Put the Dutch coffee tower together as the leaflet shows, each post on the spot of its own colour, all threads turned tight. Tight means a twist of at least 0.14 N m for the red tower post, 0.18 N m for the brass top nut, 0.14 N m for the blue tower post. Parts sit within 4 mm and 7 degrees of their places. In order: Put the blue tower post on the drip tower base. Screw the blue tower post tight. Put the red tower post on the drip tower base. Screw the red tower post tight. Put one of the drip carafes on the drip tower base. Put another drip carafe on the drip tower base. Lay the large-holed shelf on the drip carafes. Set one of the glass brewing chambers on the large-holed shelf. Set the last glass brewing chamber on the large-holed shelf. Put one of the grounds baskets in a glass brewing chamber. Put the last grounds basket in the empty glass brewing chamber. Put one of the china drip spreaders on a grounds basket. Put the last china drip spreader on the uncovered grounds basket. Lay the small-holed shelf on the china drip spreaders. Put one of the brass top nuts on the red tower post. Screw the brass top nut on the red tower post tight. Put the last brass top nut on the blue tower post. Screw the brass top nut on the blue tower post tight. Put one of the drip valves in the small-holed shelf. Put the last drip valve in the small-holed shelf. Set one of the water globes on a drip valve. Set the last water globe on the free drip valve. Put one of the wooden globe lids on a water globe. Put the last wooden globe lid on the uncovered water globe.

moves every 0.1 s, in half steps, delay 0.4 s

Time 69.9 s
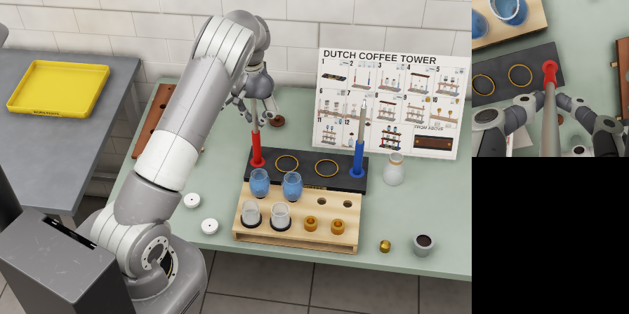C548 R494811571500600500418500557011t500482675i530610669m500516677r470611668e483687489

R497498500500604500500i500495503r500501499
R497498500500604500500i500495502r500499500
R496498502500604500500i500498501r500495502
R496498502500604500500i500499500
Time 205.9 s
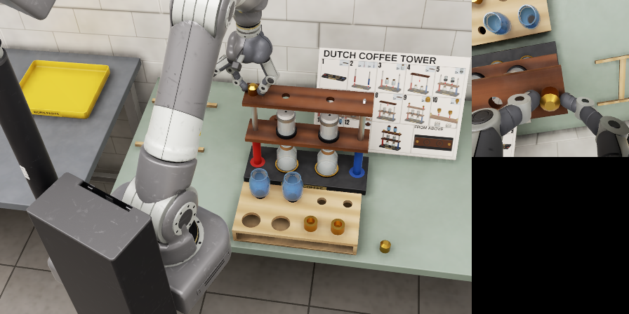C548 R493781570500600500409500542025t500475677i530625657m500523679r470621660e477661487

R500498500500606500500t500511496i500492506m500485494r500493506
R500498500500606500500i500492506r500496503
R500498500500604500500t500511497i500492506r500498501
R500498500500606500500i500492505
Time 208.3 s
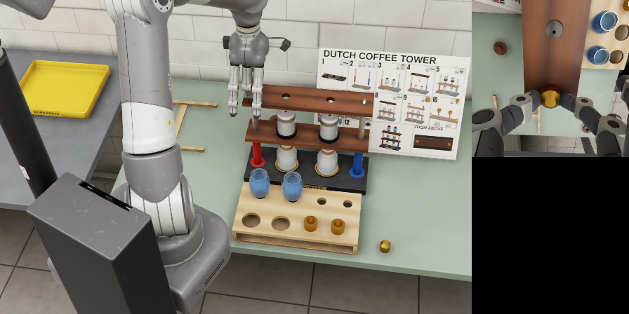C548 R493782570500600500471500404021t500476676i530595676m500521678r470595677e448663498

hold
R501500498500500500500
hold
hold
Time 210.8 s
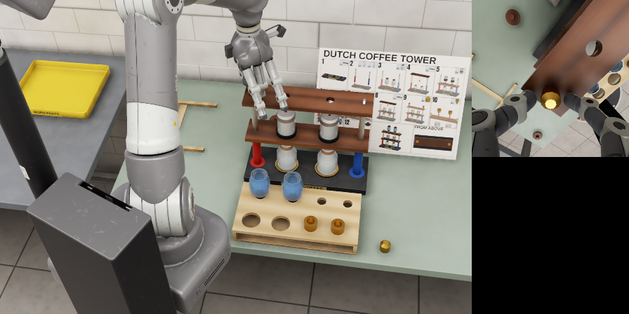C548 R493781570500600500552500415036t500469676i530619661m500529678r470620661e453661496

R501500498499406502500
R501500498499430502500
R500500500502470501500
Rr500503497
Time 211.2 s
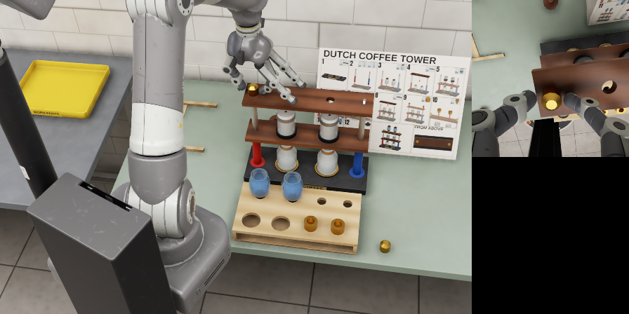C548 R493782570501600500596499471036t500469675i530625657m500529678r470621660e458661494

hold
Rm500499500r500502498
Rt500504500m500495500
R501500498500502500500
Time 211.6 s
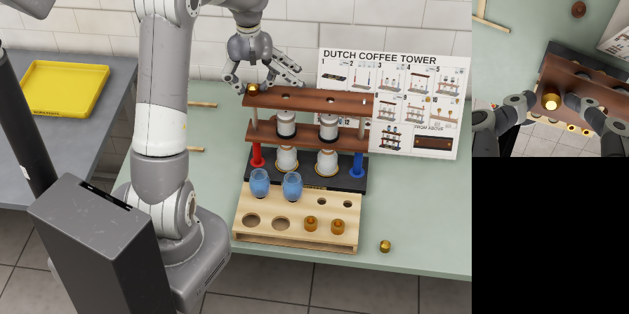C548 R493782570500600500599500512036t500469675i530625657m500529678r470623659e461660493

R501500498500504500500m500495500
Rt500504500m500495500
R500498500500502500500t500504500m500495500
R500498500500504500500m500501500
R498500499500506500500t500501501m500501500
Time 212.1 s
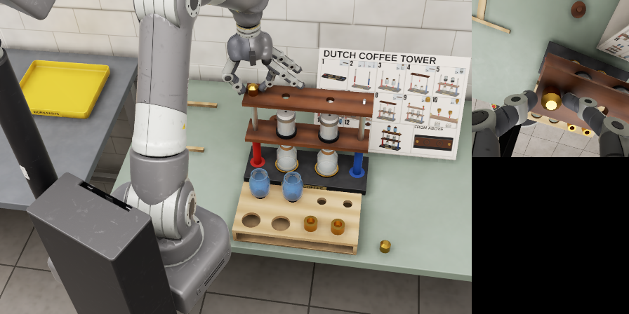C548 R493782570500600500599500511031t500471675i530625657m500525678r470622659e461660493

R498500499500510500500t500507498i500497503m500485495r500501499
R500500500500534500500t500515494i500493506m500471488r500497502
R500500500500564500500t500521491i500493506m500464483r500493505
R499500502500582500500t500521491i500492506r500492506
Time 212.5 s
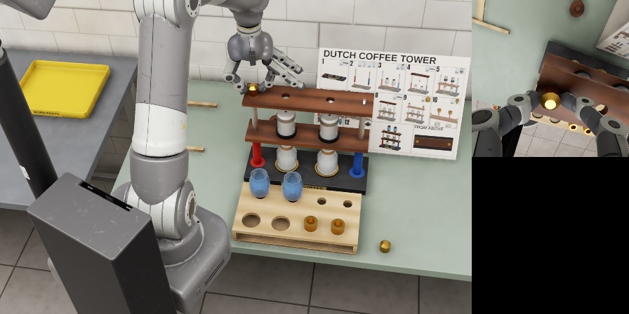C548 R494781570500600500600500509025t500474676i530625657m500523679r470622659e461660493

R497498500500588500500t500522491i500492506m500466484r500494504
R500498500500566500500t500521491i500492506r500498502
R500498500500530500500i500492505
Ri500492505r500502499
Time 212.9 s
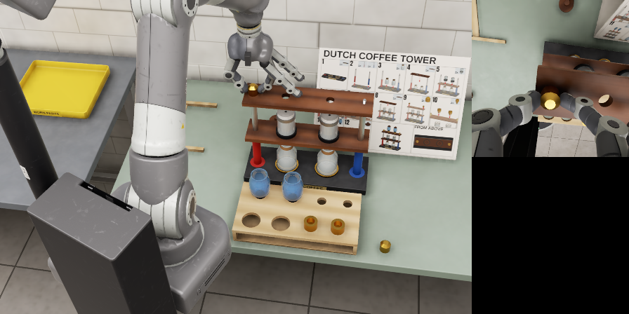C548 R494782570500600500598500481021t500476675i530620661m500521678r470616664e459660493

Ri500492505
R500500500500500500500i500492505
hold
hold
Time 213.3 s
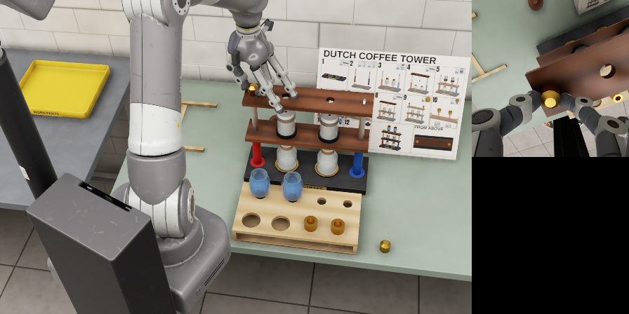C548 R493782570500600500580500439020t500477675i530611668m500521678r470608670e456661495

hold
hold
R503500503t500512496m500481493r500501500
R503498505t500501500m500498500
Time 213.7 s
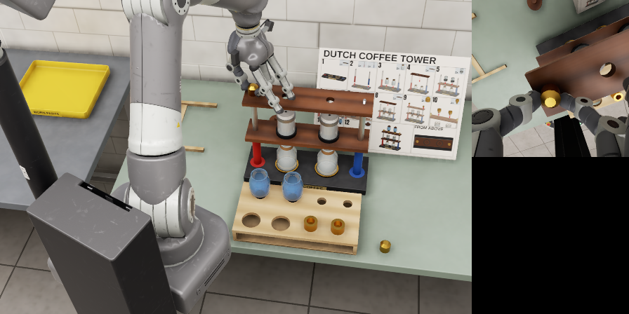C548 R493782570500600499579500439020t500477675i530601674m500521678r470607671e456661495

R502498504502502501500t500499500m500501500
Rt500497500m500502500r500501500
Rt500496499m500502499r500498502
R502500501t500493500i500506497m500507500r500503498
Rt500493500i500514491m500508499r500510493
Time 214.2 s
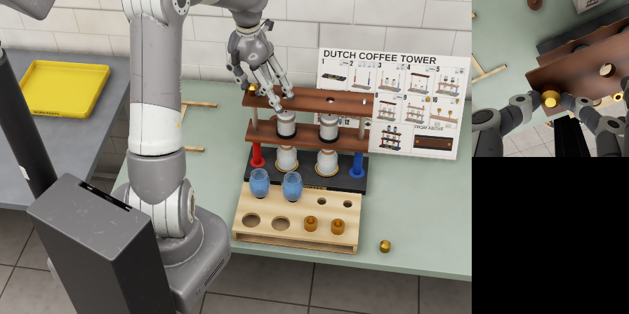C548 R493782570500600499579500439023t500476675i530600674m500522678r470607671e456661495

Ri500518488m500506500r500508494
Rt500498501i500515489m500502500r500515489
R500488500t500496501i500511492m500503501
R500468500i500506495
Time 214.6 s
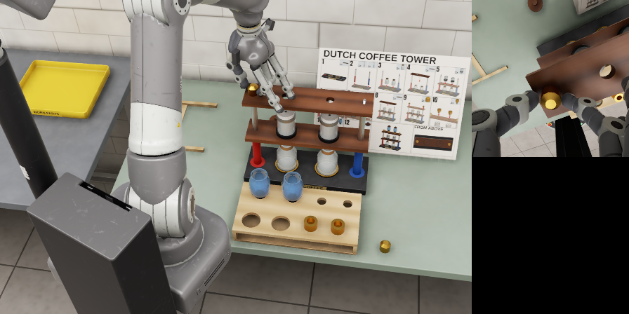C548 R494781570500600500579500439032t500471675i530603673m500527678r470607671e456661495

R501456496t500497500i500505496m500502500r500507493
R505456491498498499500r500505496
R518468476500490500500i500502498r500505496
R538484451500480500500
